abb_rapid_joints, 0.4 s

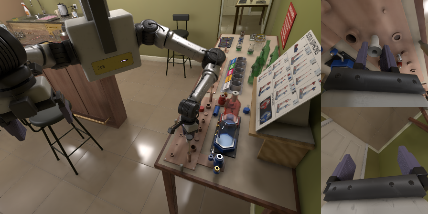R joints 120 39 -105 84 -68 97 -137, 567 -253 485, 0 0 -100, 0 100 0, 94. L joints 61 45 -88 104 65 -77 147, 465 211 61, 0 0 -100, -100 9 0, 29. Torso joints 456. Base. Camera 957 -108 751, -71 27 -65, 43 89 -10
T_ROB_R: MoveAbsJ [120.2,39.5,-105.1,83.6,-67.7,97.2,-137.5], vmax, fine, tool0;
T_ROB_R: g_MoveTo 94.0;
T_ROB_L: MoveAbsJ [60.8,44.8,-88.0,104.4,64.9,-77.3,146.9], vmax, fine, tool0;
T_ROB_L: g_MoveTo 29.4;
Set_torso [456.3];
Set_base [0.0,0.0,0.0];

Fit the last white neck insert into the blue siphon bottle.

T_ROB_L: MoveAbsJ [63.6,46.6,-85.8,107.2,68.1,-81.0,146.5], vmax, fine, tool0;
T_ROB_L: g_MoveTo 26.6;
